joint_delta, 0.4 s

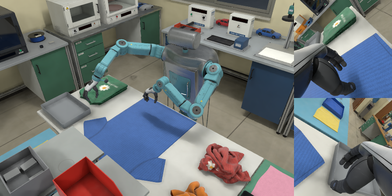R joints 119 44 -119 72 79 -54 53, 675 -373 173, -1 0 -100, 94 -33 -1, 44, tips 16 17 124, 21 77 125, 4 77 125. L joints 64 11 -60 116 57 -86 9, 380 -71 126, 0 1 -100, -22 97 1, 45, tips 15 -17 124, 21 -77 125, 4 -77 125. Torso joints 250. Base. Camera 1381 909 1204, -56 -57 -60, -69 72 -4

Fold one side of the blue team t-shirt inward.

R403448545384562592321501t500501500i500500500m500500500 L499389434394489551427501t500500500i500500500m500500500 B500500500
